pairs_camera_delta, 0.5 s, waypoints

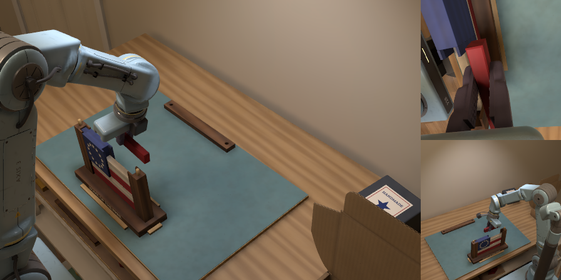R -183 -9 1277, -18 57 80, 76 -44 49, 13. Camera 1026, -6 -74 -67

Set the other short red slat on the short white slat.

position x=-9 y=-5 z=-20 rotation rx=+1.8 ry=+0.3 rz=-1.8 grip=-13
